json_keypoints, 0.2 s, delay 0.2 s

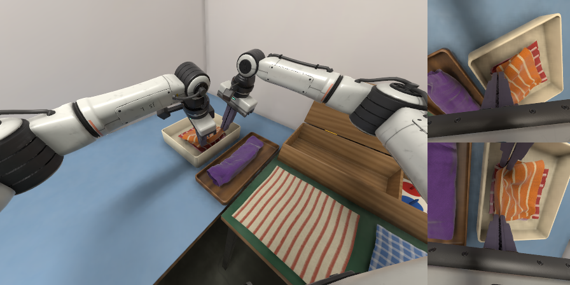R 626 -196 70, 24 16 -96, 82 49 29, 2. L 564 -91 68, 30 -10 -95, 93 25 27, 2. Base. Head -15 42. Camera 151 -22 438, 72 -19 -67, -26 -97 0
{"right": {"points": [597.0, -215.3, 185.1, 617.1, -201.4, 67.1, 635.5, -190.4, 73.6]}, "left": {"points": [528.1, -78.4, 182.3, 574.4, -87.9, 71.4, 553.8, -93.5, 65.5]}, "base": [0.0, 0.0, 0.000], "head": [-0.263, 0.732]}

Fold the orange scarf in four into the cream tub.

{"right": {"points": [597.0, -215.5, 185.1, 608.1, -207.1, 63.8, 644.5, -185.2, 76.8]}, "left": {"points": [528.2, -78.4, 182.6, 584.6, -85.1, 74.6, 543.5, -96.3, 62.8]}, "head": [-0.264, 0.732]}
